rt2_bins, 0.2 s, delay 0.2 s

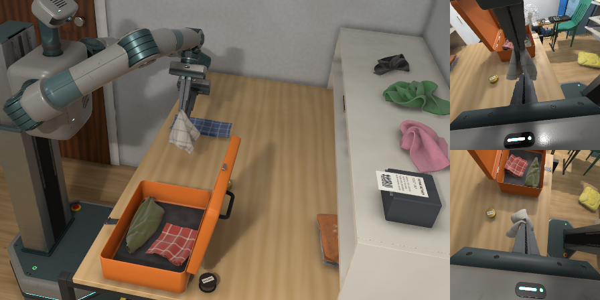R 515 39 251, -1 -50 -87, -100 1 0, 2. L 515 99 185, -1 -85 -53, -100 1 0, 2. Base. Camera 871 -1343 1068, -11 81 -57, 98 18 6

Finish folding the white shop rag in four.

0 130 127 129 135 128 128 255 130 129 131 135 128 128 255 128 128 128
